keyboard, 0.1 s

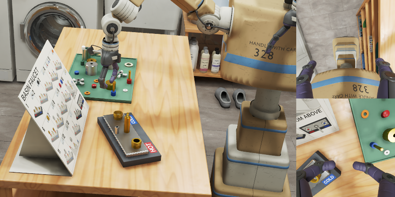R -82 847 1610, 0 100 0, 38 0 93, 33, tips 0 -28 130, 0 22 131. L 522 624 1507, 0 100 0, -99 0 13, 126, tips 0 75 146, 0 -74 147. Base. Camera 1810, 4 48 87, 100 -8 0

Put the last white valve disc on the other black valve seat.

R> d5 f1 w18 q4 x5 thumb 0 2 0
